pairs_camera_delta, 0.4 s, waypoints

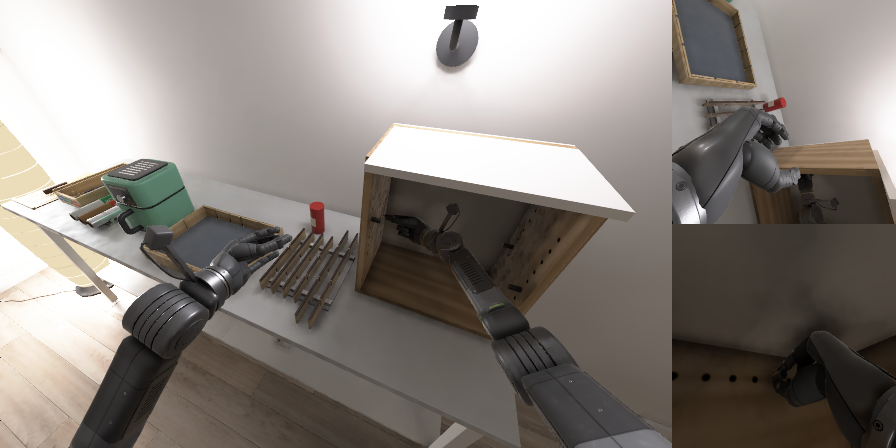R 180 -21 812, -89 -29 35, 41 -16 90, 1, tips 15 36 124, 16 57 125, 7 45 63, -10 42 56, -22 41 51. L -112 25 485, 82 -36 45, 52 13 -85, 44, tips 15 -17 124, 21 -76 126, 4 -76 125, -13 -77 122, -28 -79 109. Base. Head 0 38. Camera 640, 0 -78 -62

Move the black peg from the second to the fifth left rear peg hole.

R: position x=+18 y=-22 z=-25 rotation rx=+0.0 ry=+0.0 rz=+0.2 grip=-1 thumb thumb_x=+4 thumb_y=+28 thumb_z=-13 index index_x=+7 index_y=-30 index_z=-16 middle middle_x=+0 middle_y=+0 middle_z=+0 ring ring_x=+0 ring_y=+2 ring_z=-1 little little_x=+0 little_y=+0 little_z=+0 | L: position x=+3 y=+0 z=-1 rotation rx=+0.1 ry=-0.1 rz=+0.1 grip=+1 thumb thumb_x=+0 thumb_y=+0 thumb_z=+0 index index_x=+0 index_y=+0 index_z=+0 middle middle_x=+0 middle_y=+0 middle_z=+1 ring ring_x=+0 ring_y=+0 ring_z=+0 little little_x=+0 little_y=+0 little_z=+0 | base forward=+0 left=+0 turn_left=-0.1
